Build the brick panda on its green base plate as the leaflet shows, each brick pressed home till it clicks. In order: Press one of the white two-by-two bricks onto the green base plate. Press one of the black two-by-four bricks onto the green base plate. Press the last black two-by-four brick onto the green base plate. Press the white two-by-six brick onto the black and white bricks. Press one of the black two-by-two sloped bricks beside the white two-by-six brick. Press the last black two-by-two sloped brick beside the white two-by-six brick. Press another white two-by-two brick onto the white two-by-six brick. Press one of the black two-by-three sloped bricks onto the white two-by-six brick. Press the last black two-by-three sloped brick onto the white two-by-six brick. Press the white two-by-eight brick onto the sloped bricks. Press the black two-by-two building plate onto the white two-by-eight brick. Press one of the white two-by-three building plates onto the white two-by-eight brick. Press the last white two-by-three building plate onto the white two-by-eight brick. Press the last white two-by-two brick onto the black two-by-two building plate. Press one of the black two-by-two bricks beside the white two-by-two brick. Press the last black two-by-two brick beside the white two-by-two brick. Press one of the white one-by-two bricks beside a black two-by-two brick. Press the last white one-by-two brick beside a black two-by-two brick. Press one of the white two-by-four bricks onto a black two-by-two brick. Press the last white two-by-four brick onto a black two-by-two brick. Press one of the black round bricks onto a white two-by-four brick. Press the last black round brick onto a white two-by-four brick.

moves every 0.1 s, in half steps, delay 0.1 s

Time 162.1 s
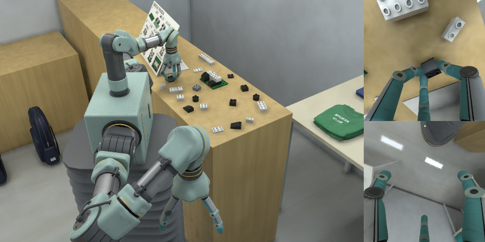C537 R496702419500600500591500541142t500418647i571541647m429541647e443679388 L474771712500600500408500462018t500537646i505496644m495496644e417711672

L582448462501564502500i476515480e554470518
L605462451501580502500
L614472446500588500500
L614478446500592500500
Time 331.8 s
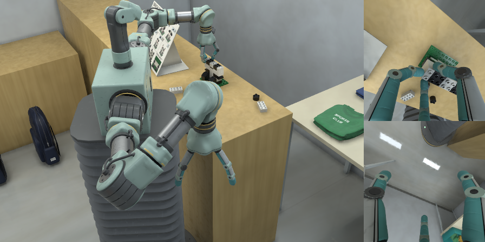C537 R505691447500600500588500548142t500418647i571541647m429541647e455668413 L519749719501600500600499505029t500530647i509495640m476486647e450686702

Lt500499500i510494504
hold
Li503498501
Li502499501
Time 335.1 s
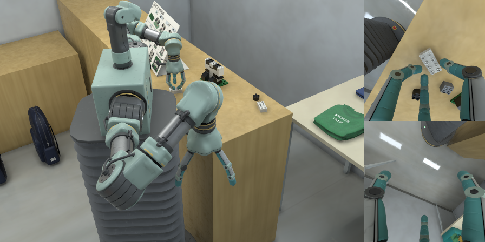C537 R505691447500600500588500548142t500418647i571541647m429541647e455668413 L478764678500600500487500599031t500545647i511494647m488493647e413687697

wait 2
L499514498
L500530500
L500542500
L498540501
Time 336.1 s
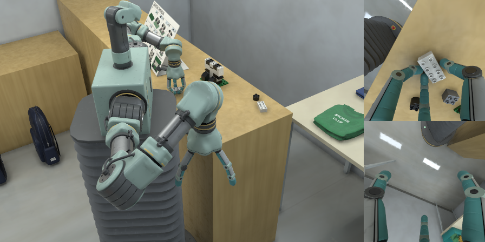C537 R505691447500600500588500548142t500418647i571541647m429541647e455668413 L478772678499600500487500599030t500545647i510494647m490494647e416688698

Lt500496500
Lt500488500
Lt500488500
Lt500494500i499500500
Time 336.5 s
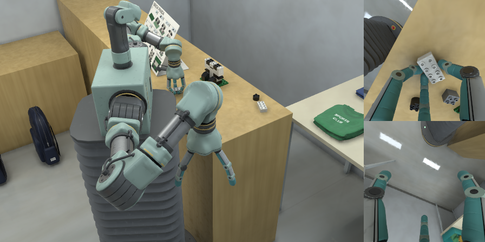C537 R505691447500600500588500548142t500418647i571541647m429541647e455668413 L478772678500600500487500599026t500539647i510494647m490494647e416688698

Lt500491496i486510491m514509491
Lt500480492i474517479m526517480
Lt500471487i468521470m531520471
Li472518474m528517475
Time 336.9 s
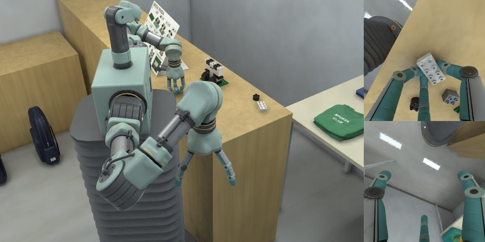C537 R505691447500600500588500548142t500418647i571541647m429541647e455668413 L478772678500600500487500599018t500538646i505495644m495496644e416688698

Lt500470488i471518474m528517475
hold
hold
L502466503500508500500e489500498
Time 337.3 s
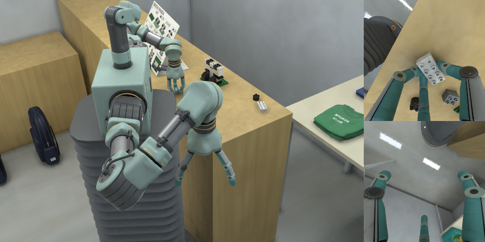C537 R505691447500600500588500548142t500418647i571541647m429541647e455668413 L478772678500600500487500599018t500536646i505495645m495495644e416688698

L509432509500518500500i472519473m528518474
L528406522500536500500
L547404538500552500500
L571418554500564500500
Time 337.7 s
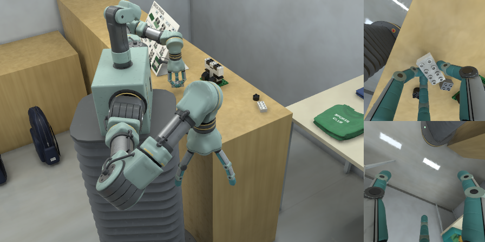C537 R505691447500600500588500548142t500418647i571541647m429541647e455668413 L481761680500600500500500600018t500536646i505495645m495495644e415686697

L585434567500570500500
L594446572500574500500
L597450576500576500500
L597452576502576499500
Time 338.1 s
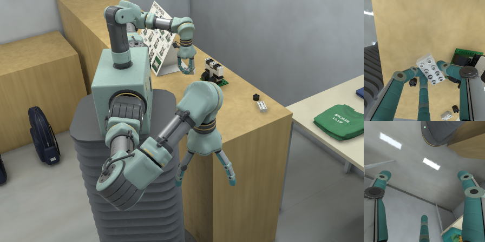C537 R505691447500600500588500548142t500418647i571541647m429541647e455668413 L496750691500600500540500592018t500536646i505495645m495495644e425683700

L593452574502574499500
L586456568502568499500
L579464561502560499500
L562482549502548499500
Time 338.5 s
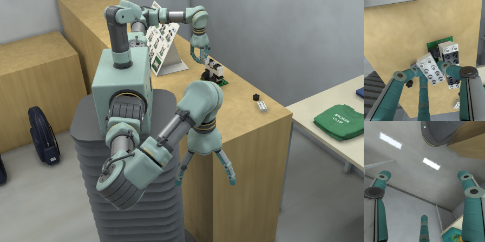C537 R505691447500600500588500548142t500418647i571541647m429541647e455668413 L512743704500600499574501568018t500536646i505495645m495495644e440684702

L546498536502536499500
L524504520
L509502509502510499500
hold
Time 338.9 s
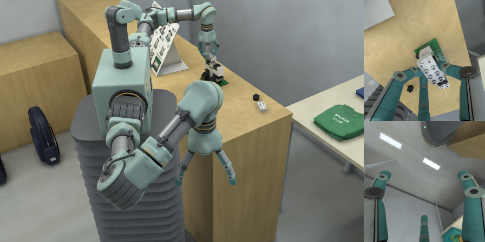C537 R505691447500600500588500548142t500418647i571541647m429541647e455668413 L520742710500600499586500552018t500536646i505495645m495495644e449686702

hold
L497498500
hold
L498502501504502499500
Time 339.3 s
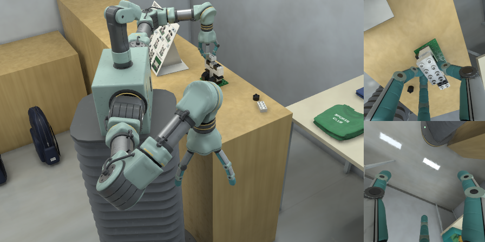C537 R505691447500600500588500548142t500418647i571541647m429541647e455668413 L520742710500600500586500551018t500536646i505495645m495495644e450686702

L498506501506504498500
L497508500
L497508500
L497506500
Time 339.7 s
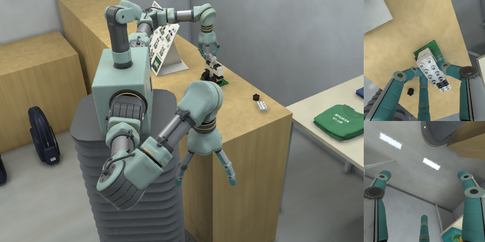C537 R505691447500600500588500548142t500418647i571541647m429541647e455668413 L520744710501600503587498549018t500536646i505495645m495495644e449686702

L497506500
hold
hold
hold
L497506500498500501500
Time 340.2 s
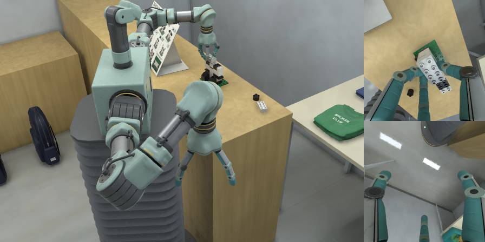C537 R505691447500600500588500548142t500418647i571541647m429541647e455668413 L520745710501600503587498549018t500536646i505495645m495495644e449686702

L497512500498500504500
L497518500
L497522500499502506500
L496528501497502507500
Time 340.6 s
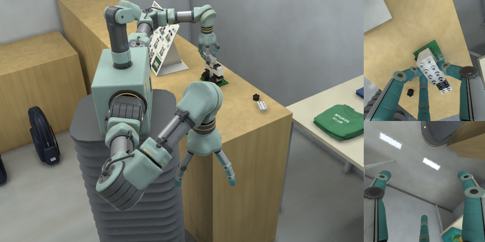C537 R505691447500600500588500548142t500418647i571541647m429541647e455668413 L520745710501600502587498550018t500536646i505495645m495495644e450686702

L496532501
L496532501
L496524501m527518475
L496512501498500501500
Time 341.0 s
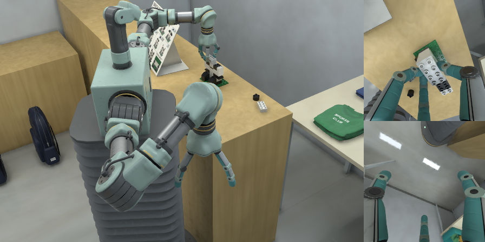C537 R505691446500600501588500548142t500418647i571541647m429541647e455668413 L520746710500600502587499549017t500536645i505495644m495495644e450686702

L497500500499500498500
L497498500500500497500
L497498500
hold
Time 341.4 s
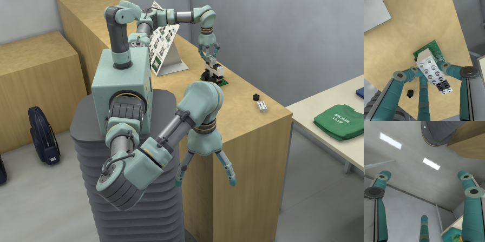C537 R505691447500600500588500548142t500418647i571541647m429541647e455668413 L520746710502600503587497549018t500536645i505495644m495495644e449686702

hold
hold
Lt500492498i488509492m511508493
Lt500512500i505499502m495499503
Lt500516499
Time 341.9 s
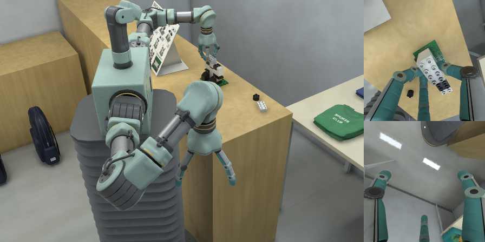C537 R505691447500600500588500548142t500418647i571541647m429541647e455668413 L520746710501600503587498549019t500538646i505495645m495495644e449686702

Lt500516499
Lt500504500
Lt500495501
Lt500492502
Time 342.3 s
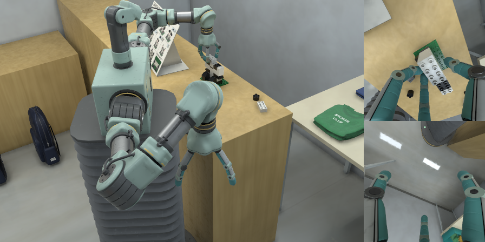C537 R505691447500600500588500548142t500418647i571541647m429541647e455668413 L520746710501600503587498549034t500553645i509494646m491494647e449686702

hold
hold
Lt500499500
hold
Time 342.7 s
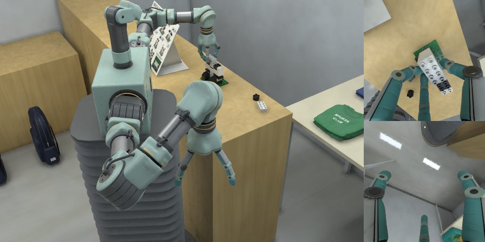C537 R505691447500600500588500548142t500418647i571541647m429541647e455668413 L520746710501600503587498549029t500545647i509494646m490494647e449686702

hold
L500464493
L505438484500502500500
L529438454500506500500
L554470424498510501500
L572506401498514501500
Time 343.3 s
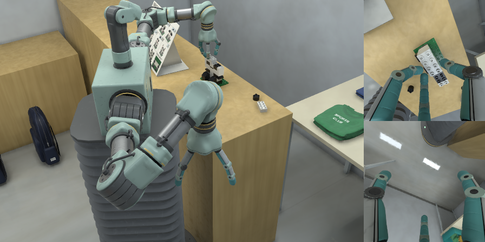C537 R505691447500600500588500548142t500418647i571541647m429541647e455668413 L521739708502600503588497548029t500545647i509494646m490494647e450685702

L580524395498516501500e587514487
L579534394500516500500e590514482
L578534397500516500500e591514476
L575536396500516500500
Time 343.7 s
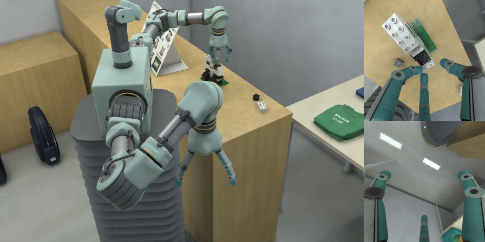C537 R506691447500600500588500548142t500418647i571541647m429541647e455668413 L536742689501600502592499539029t500545647i509494646m490494647e468688699

L575534396498518501500
L577534395497518500500
L577536395497518500500
L577536395499516498500
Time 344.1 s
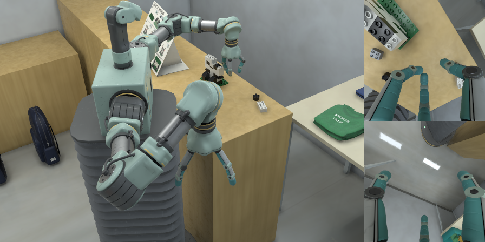C537 R505691447500600500588500548142t500418647i571541647m429541647e455668413 L550749671500600501596499530029t500545647i509494646m490494647e485693692

L575536396500516500500
L575534396500516500500
L575534396500516500500
L571534404499516498500
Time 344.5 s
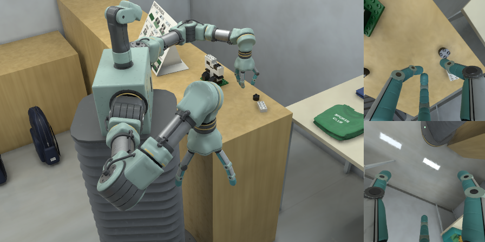C537 R505691447500600500588500548142t500418647i571541647m429541647e455668413 L561755656500600501598500522029t500545647i509494646m490494647e497696684

L562536415499514498500
L546538437499510498500
L530536456500508500500
L515526479
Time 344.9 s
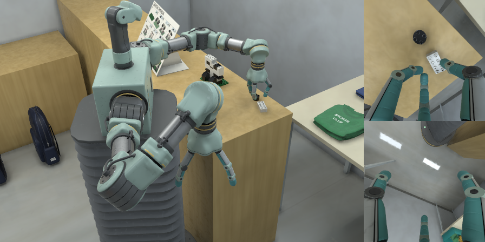C537 R505691447500600500588500548142t500418647i571541647m429541647e455668413 L573761640500600500599500513029t500545647i509494646m490494647e510700672

hold
L498502501499500498500
hold
hold
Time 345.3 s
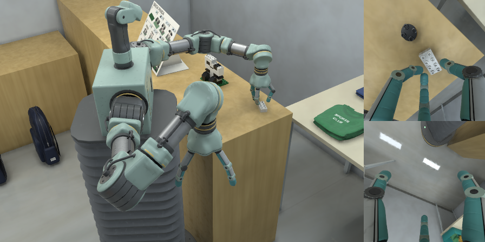C537 R505691447500600500588500548142t500418647i571541647m429541647e455668413 L575765637500600500599500511029t500545647i509494646m490494647e512702669

hold
hold
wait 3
L497514502
L498528504
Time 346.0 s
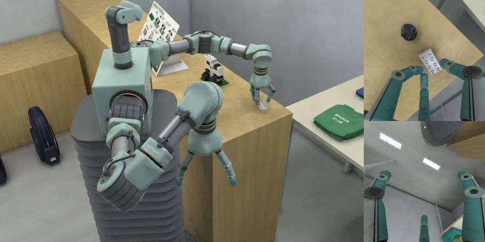C537 R505691447500600500588500548142t500418647i571541647m429541647e455668413 L575765637500600500599500511029t500545647i509494646m490494647e512702669

L497540502
L498538501
L498526501
L498512501
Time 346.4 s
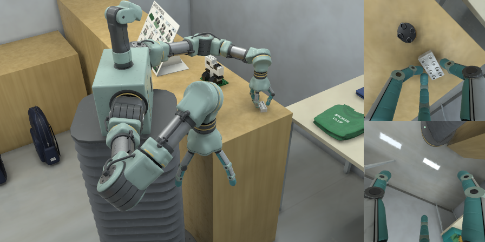C537 R505691447500600500588500548142t500418647i571541647m429541647e455668413 L575770638500600500599500511029t500545647i509494646m490494647e512705668

hold
hold
Lt500496500i501500500m499500500
Lt500488500
Lt500488500
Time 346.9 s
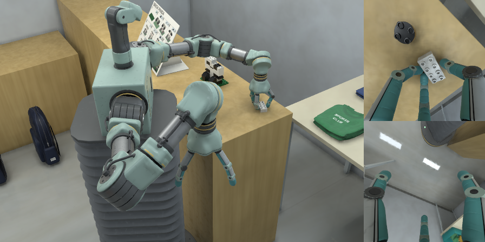C537 R505691447500600500588500548142t500418647i571541647m429541647e455668413 L575772638500600500599500511028t500543647i510494646m490494647e512706668

hold
Lt500492497i487509492m514510491
Lt500481493i475517481m526517480
Lt500472488i468520471m533521470
